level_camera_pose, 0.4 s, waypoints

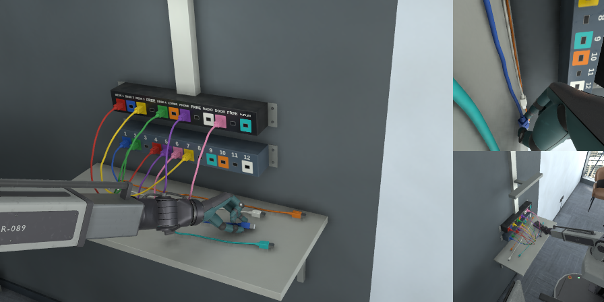R -3 803 1141, 76 65 -7, 36 -33 87, 3, tips 14 32 121, 16 63 122, 6 36 87, -8 31 79, -18 32 71. Base. Camera 820, -2 46 89, 100 5 0
R499701535576565493536467587003t500500500i500500500m500500500r500500500l500500500 B500500500

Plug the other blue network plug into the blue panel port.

R499701536575565491537470588003t501500500m500499499r500500498
